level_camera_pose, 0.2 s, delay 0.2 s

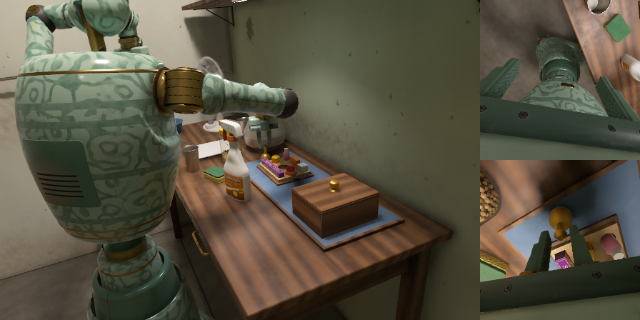R 57 477 1263, -1 100 -1, 99 1 10, 27. L -375 171 1169, 0 100 0, 95 0 -31, 110. Base. Camera 560, -4 39 92, 100 9 0
R514619566499600499599501510027 L406543542500600500595500469110 B500500500

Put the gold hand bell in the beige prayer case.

R514623566500600500600500510024
